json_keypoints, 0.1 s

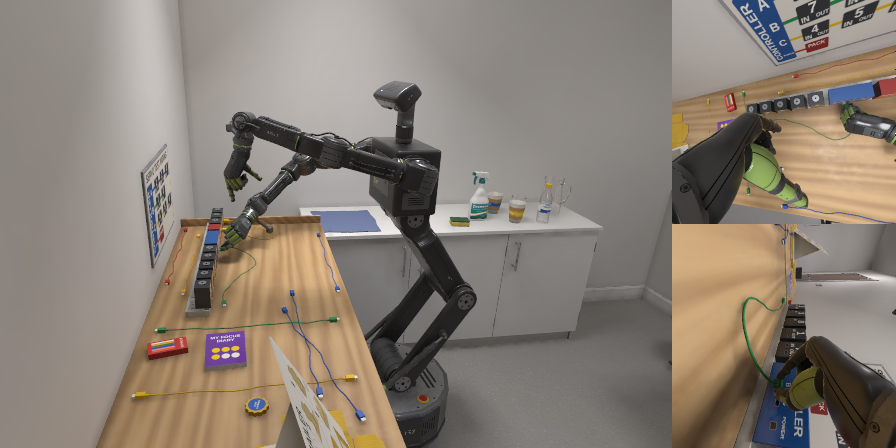R 676 -88 51, 77 13 -62, -3 98 17, 4, tips 11 29 125, 18 51 123, 6 45 62, -10 43 56, -22 42 51. L 602 64 325, -44 -19 -88, -80 -35 48, 71, tips 15 12 123, 15 -105 124, 6 -44 75, -10 -40 67, -21 -39 60. Base. Camera 709 1629 781, -25 -90 -35, -97 25 3
{"right": {"points": [583.6, -103.2, 125.8, 676.7, -99.3, 49.2, 676.1, -76.0, 53.3], "thumb": [11.3, 29.2, 124.8], "index": [17.5, 50.9, 122.9], "middle": [6.4, 45.0, 62.5], "ring": [-9.8, 42.7, 55.6], "little": [-22.0, 41.8, 51.0]}, "left": {"points": [654.9, 86.9, 430.4, 564.9, 47.8, 347.5, 638.4, 79.6, 303.2], "thumb": [14.9, 12.4, 122.9], "index": [14.9, -104.5, 124.1], "middle": [6.2, -43.5, 74.6], "ring": [-9.9, -39.8, 66.5], "little": [-21.1, -39.4, 59.6]}, "base": [0.0, 0.0, 0.000]}

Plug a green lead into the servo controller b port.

{"right": {"points": [591.5, -101.9, 125.2, 685.0, -96.5, 49.5, 684.5, -76.8, 53.0], "thumb": [17.8, 59.2, 114.1], "index": [20.4, 33.8, 114.7], "ring": [-10.0, 42.1, 55.7], "little": [-21.4, 41.2, 51.2]}, "left": {"points": [656.5, 87.3, 429.4, 566.6, 48.2, 346.5, 639.7, 79.7, 302.4], "thumb": [14.8, 11.9, 122.3], "index": [14.8, -106.0, 123.5], "middle": [6.2, -43.5, 74.5], "ring": [-9.9, -39.8, 66.3], "little": [-20.8, -39.5, 59.6]}, "base": [-0.1, 0.3, 0.000]}
